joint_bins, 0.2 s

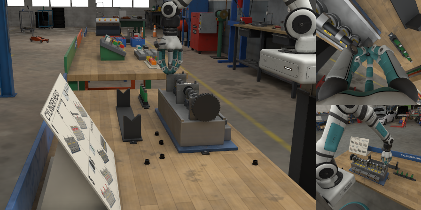R joints 27 26 109 0 45 71, 511 -229 190, 0 0 -100, -15 -99 0, 10, tips 0 -14 146, 13 -4 146, 10 8 146, -3 13 146, -14 2 146. Torso joints 733. Base. Camera 825 1316 466, -16 -95 -26, -99 17 1

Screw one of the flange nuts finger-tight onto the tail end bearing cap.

128 128 128 128 128 128 16 128 126 128 129 127 128 128 129 128 127 129 128 127 128 128 128 128 128 128
